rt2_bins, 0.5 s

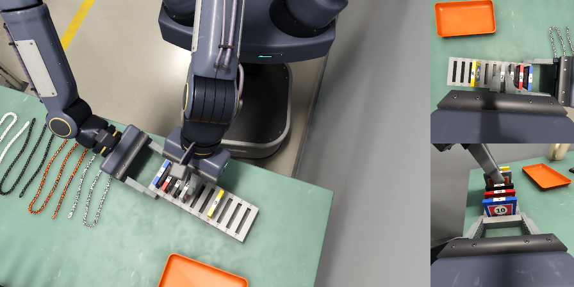R 536 -147 819, 33 83 -45, 93 -37 0, 77. L 562 -78 877, 42 -17 -89, -37 -93 0, 7. Camera 686 -2 1501, -33 -5 -94, -13 99 -1

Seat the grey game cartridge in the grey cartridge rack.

0 128 128 128 128 128 128 99 129 127 117 128 131 128 205
